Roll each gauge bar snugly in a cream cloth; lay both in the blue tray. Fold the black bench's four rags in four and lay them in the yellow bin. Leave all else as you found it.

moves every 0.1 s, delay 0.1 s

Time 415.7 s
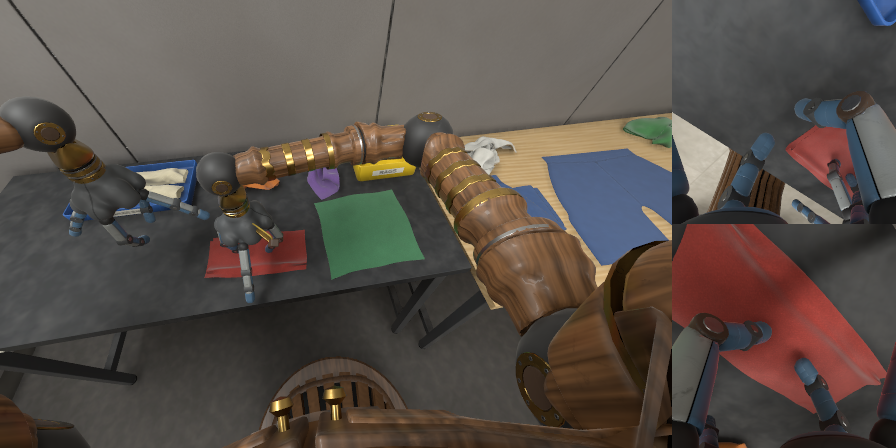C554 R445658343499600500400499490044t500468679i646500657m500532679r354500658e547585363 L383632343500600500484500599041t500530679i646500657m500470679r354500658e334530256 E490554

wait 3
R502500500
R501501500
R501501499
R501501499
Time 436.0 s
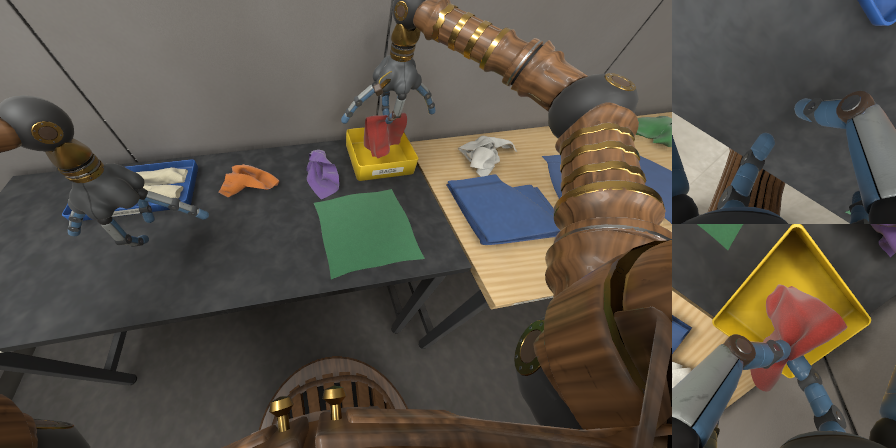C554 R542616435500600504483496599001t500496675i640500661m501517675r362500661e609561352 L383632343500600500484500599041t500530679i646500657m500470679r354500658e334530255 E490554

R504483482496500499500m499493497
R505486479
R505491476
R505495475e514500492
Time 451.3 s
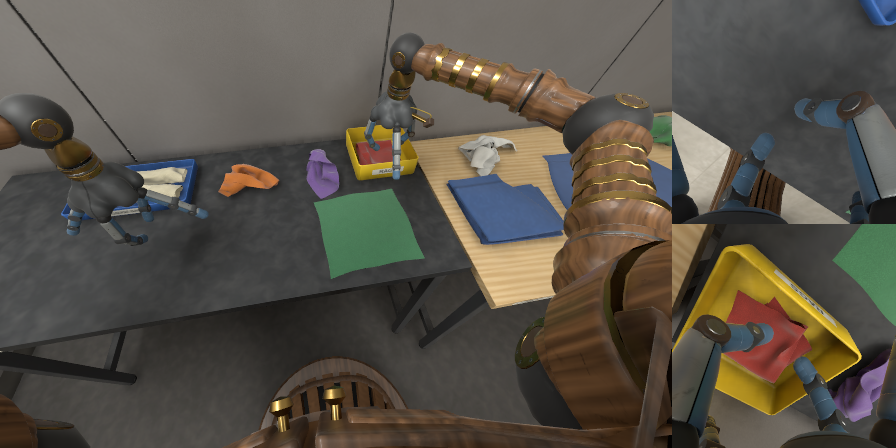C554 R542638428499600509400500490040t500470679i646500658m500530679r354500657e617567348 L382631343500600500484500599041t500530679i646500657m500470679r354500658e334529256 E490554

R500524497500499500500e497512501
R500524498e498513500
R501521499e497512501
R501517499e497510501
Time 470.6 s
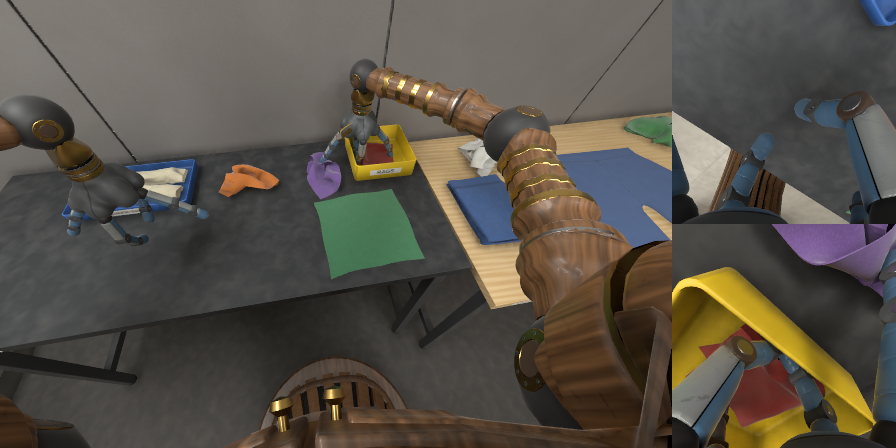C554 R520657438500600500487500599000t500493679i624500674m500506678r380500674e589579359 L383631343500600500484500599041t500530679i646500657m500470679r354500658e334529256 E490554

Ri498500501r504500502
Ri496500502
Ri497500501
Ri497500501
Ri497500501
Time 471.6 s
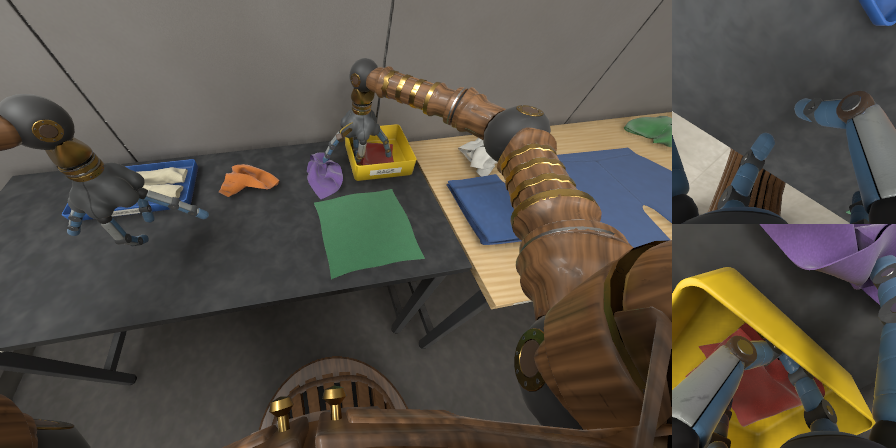C554 R520657438500600500487500599000t500493679i616500677m500506678r385500677e589579359 L383631343500600500484500599041t500530679i646500657m500470679r354500658e334529256 E490554

R502489499
R502487499
R502487499
R502487500
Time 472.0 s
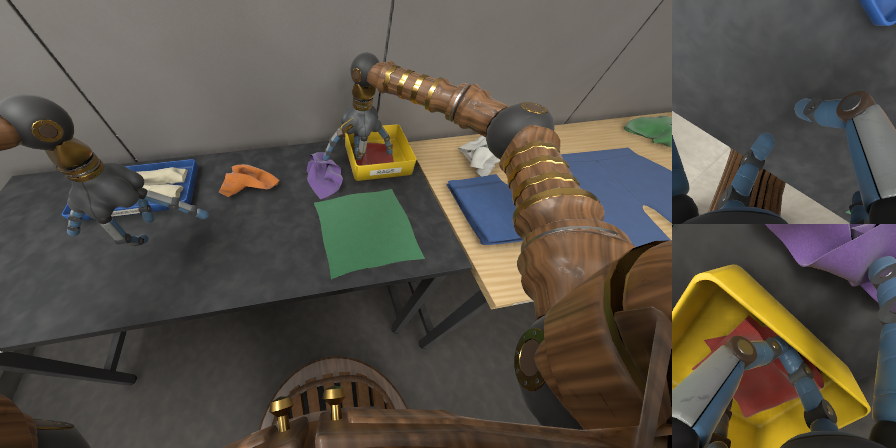C554 R521652438500600500487500599000t500493679i616500677m500506678r385500677e590577359 L382631343500600500484500599041t500530679i646500657m500470679r354500658e334529256 E490554

R502488500
R501490499
R501493498
R501495499t500512493i497500501m500485490r503500502
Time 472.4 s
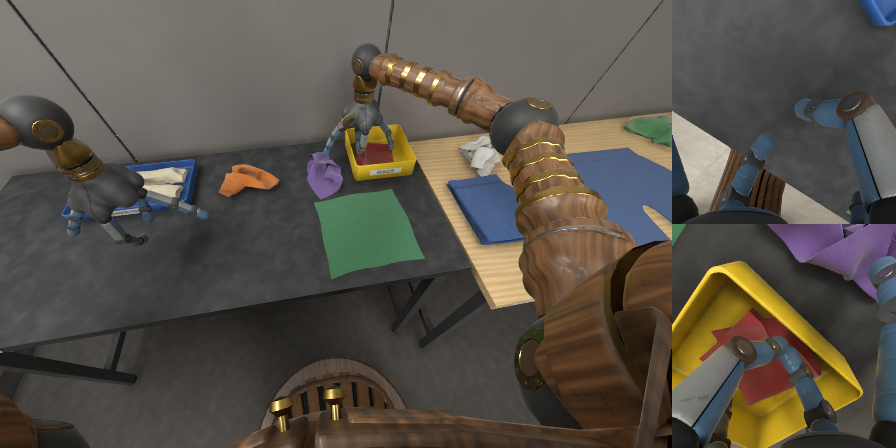C554 R521647438500600500487500599000t500493679i616500677m500506678r385500677e591575359 L383631343500600500484500599041t500530679i646500657m500470679r354500658e334529256 E490554

R501496499t500505497i493500503m500494496r509500503
R501498499t500502498i499500500m500499498r501500500
Rt500501498i508500496r491500496
Ri514500493r484500493
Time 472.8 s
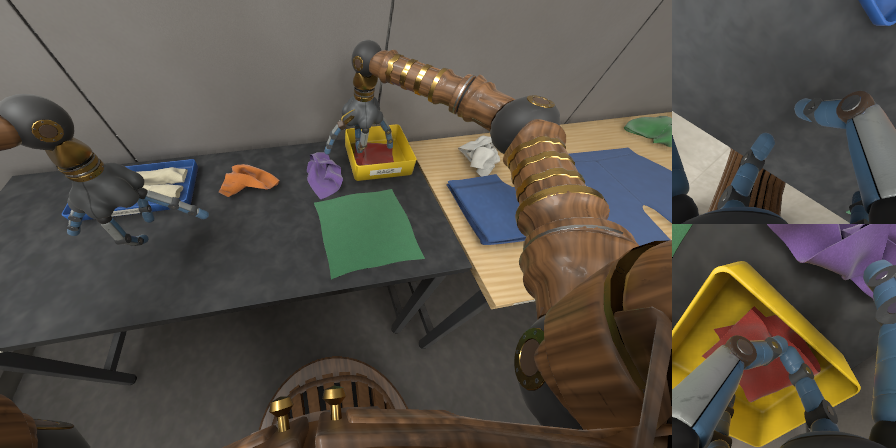C554 R521646438500600500487500599000t500492679i612500679m500507678r391500679e591575359 L383631343500600500484500599041t500530679i646500657m500470679r354500658e334529256 E490554

Ri514500493m500498499r486500493
R501497499t500500499i510500494m500501500r490500494
R501493499t500491501i512500492m500510502r487500492e497494501
R501487499t500482501i515500489m500520501r483500488
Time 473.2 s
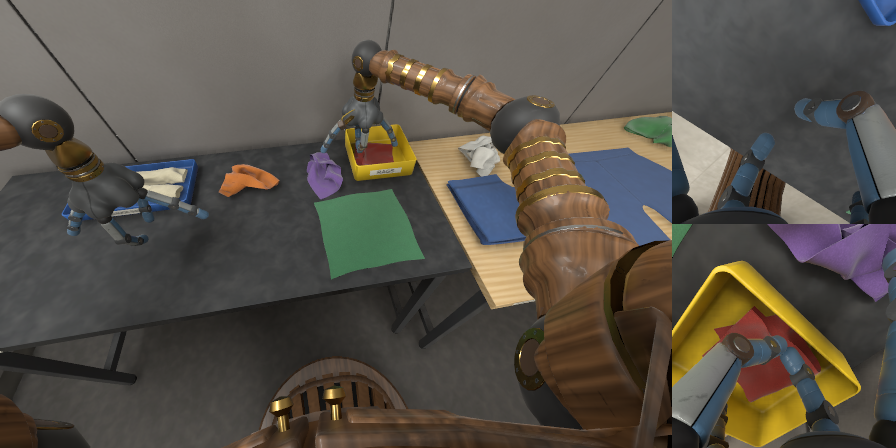C554 R521646438500600500487500599000t500491678i627500671m500508677r374500671e591574359 L383631343500600500484500599041t500530679i646500657m500470679r354500658e334529256 E490554

R502482498t500480501i516500488m500522502r484500488
R506483498500501500500m500515501
R511485499500504500500
R516490499499507500500
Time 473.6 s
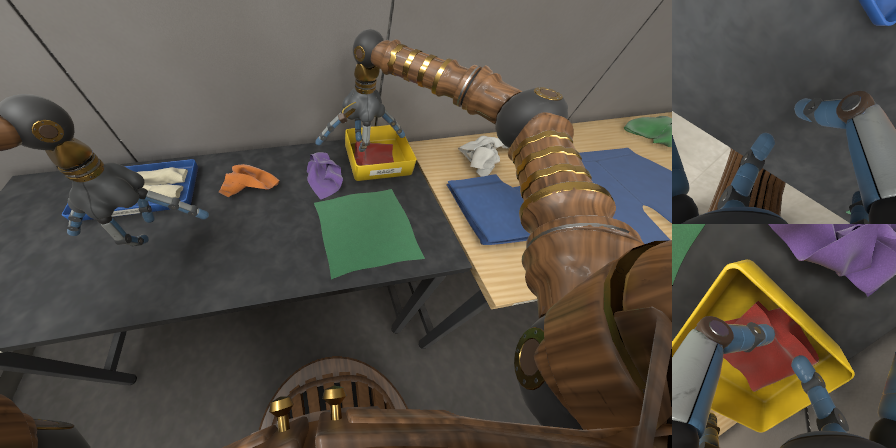C554 R522640438500600500488500599038t500471679i644500659m500529679r356500659e592571359 L383631343500600500484500599041t500530679i646500657m500470679r354500658e334529256 E490554

R520495498500509500500
R523499498500511500500
R523499498500511500500t500501500m500499500e511500496
R523499499500510500500e510499496
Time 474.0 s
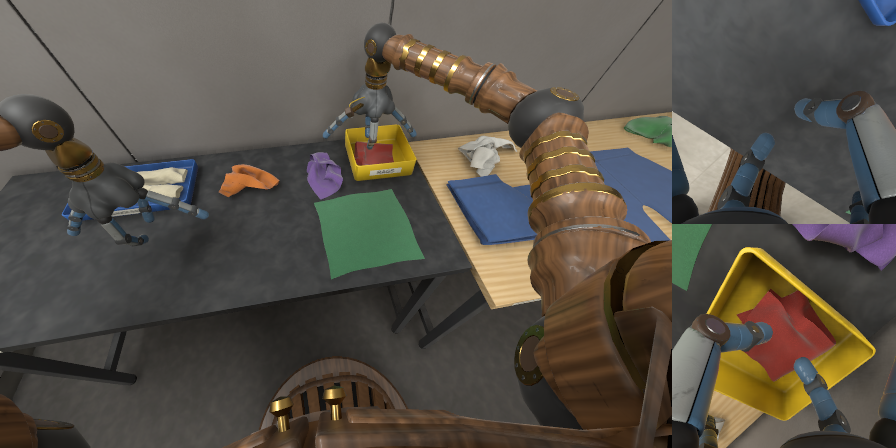C554 R531637438501600500503500600042t500469679i646500658m500531679r354500658e599570357 L382631343500600500484500599041t500530679i646500657m500470679r354500658e334529256 E490554

R523499498500510500500e511500496
R523500498500510500500e511502495
R522500498500510500500e510503495
R522498499500511500500e509501495
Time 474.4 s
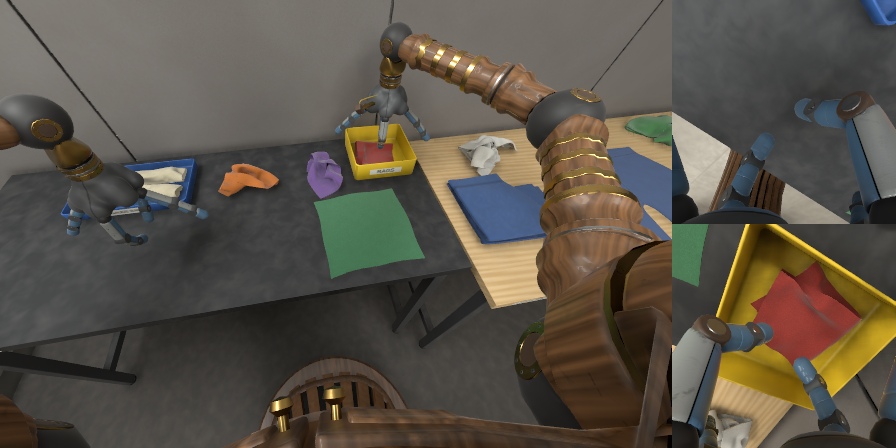C554 R540637437501600500517500599040t500470679i646500658m500530679r354500658e604570354 L383631343500600500484500599041t500530679i646500657m500470679r354500658e334529256 E490554

R522502498500511500500e509501496
R519504498500509500500e507503497
R514509498500506500500e504507498
R508513499500503500500
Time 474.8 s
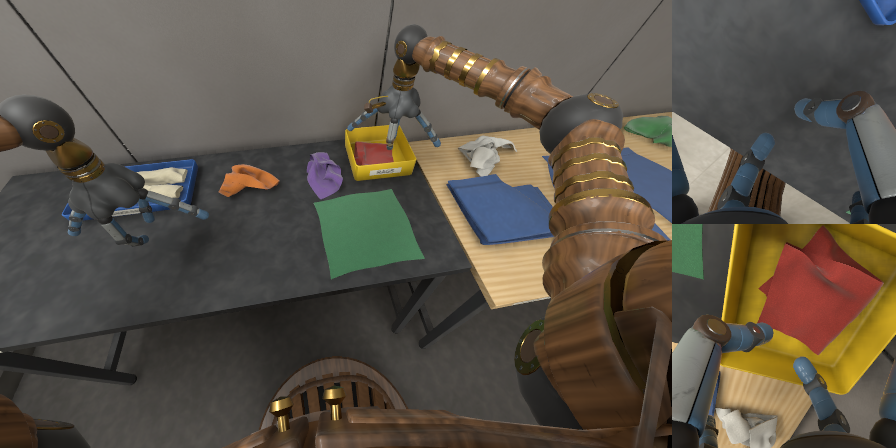C554 R549638437501600500532500595040t500470679i646500658m500530679r354500658e610570352 L382631343500600500484500599041t500530679i646500657m500470679r354500658e334529256 E490554

R503515499
R501513499
R501509499
R501505499
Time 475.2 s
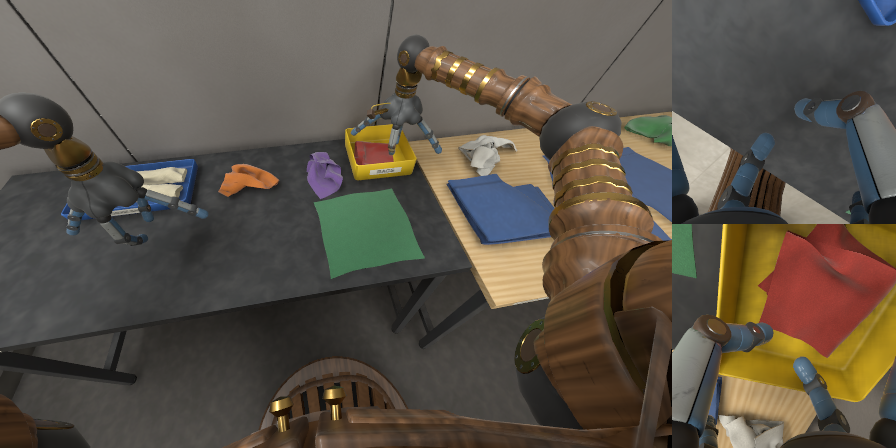C554 R551644437501600500535500594040t500470679i646500658m500530679r354500658e611573351 L382630343500600500484500599041t500530679i646500657m500470679r354500658e334529256 E490554

hold
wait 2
R500499499
hold
R499499499
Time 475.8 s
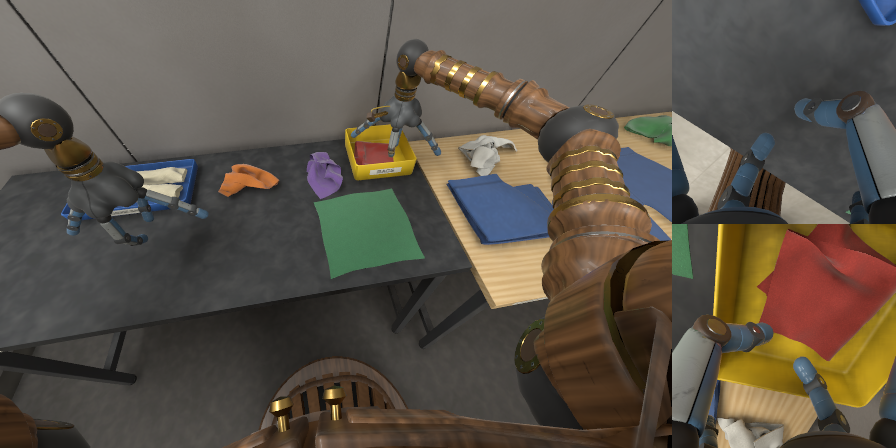C554 R551645437501600500535500594040t500470679i646500658m500530679r354500658e611574351 L382631343500600500484500599041t500530679i646500657m500470679r354500658e334529256 E490554

hold
hold
hold
R500502498500501501500
R500504498
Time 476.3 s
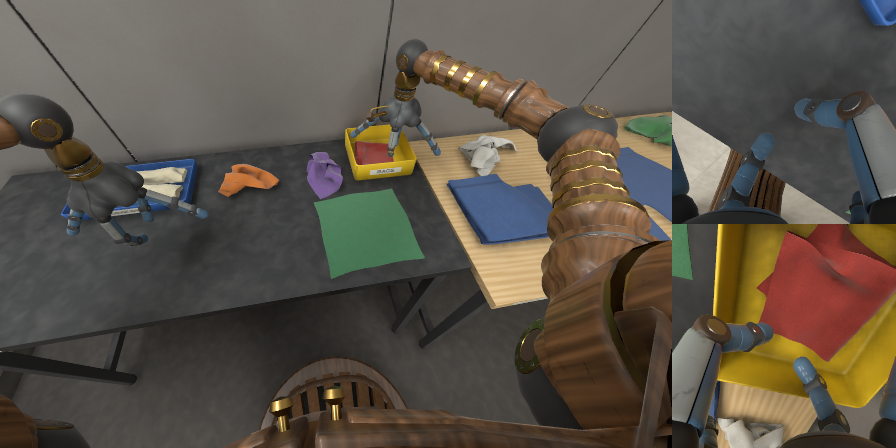C554 R550645437501600500535500594040t500470679i646500658m500530679r354500658e610574351 L382631343500600500484500599041t500530679i646500657m500470679r354500658e334529256 E490554

R499506497500502500500
R499509497500503500500
R499511498
R500511498
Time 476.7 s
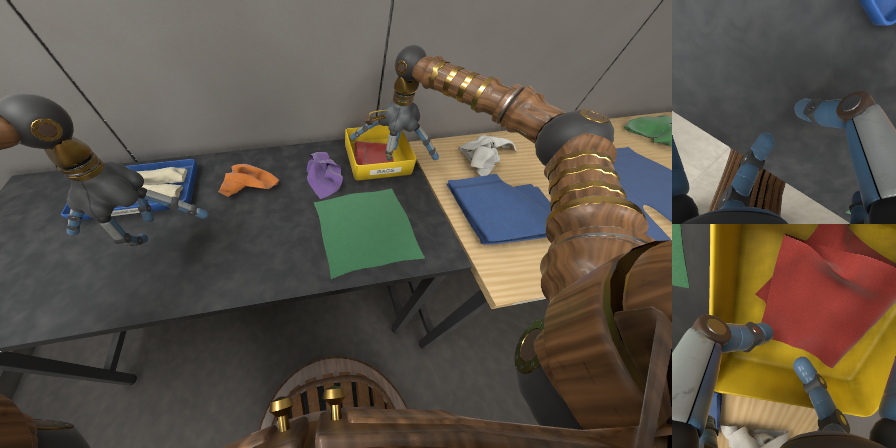C554 R550650436500600500538500592040t500470679i646500658m500530679r354500658e610577351 L382631343500600500484500599041t500530679i646500657m500470679r354500658e334529256 E490554

R500509498e496502502
R501507499
R501505499
R500504499
